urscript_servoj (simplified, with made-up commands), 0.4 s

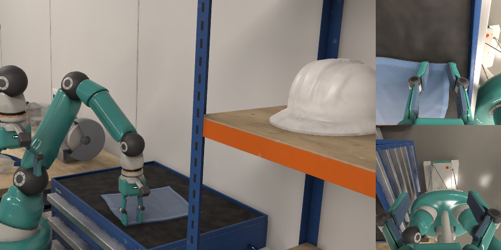R joints -42 36 56 -15 102 41, 437 30 1195, 0 0 -100, 0 -100 0, 96. L joints 25 4 116 -23 53 -22, 353 401 977, 1 1 -100, -17 -99 -1, 34. Torso joints 530. Camera 1561 -313 1597, -78 59 -22, 59 80 4
right: servoj([-0.7387, 0.6248, 0.9771, -0.2612, 1.7741, 0.7165])
right: rq_move(0)
left: servoj([0.4380, 0.0612, 2.0308, -0.3997, 0.9236, -0.3883])
left: rq_move(165)
set_torso([0.530])

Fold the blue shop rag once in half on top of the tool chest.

right: servoj([-0.7396, 0.6288, 0.9687, -0.2615, 1.7792, 0.7162])
left: servoj([0.4501, 0.0670, 2.0273, -0.3899, 0.9237, -0.4046])
left: rq_move(191)
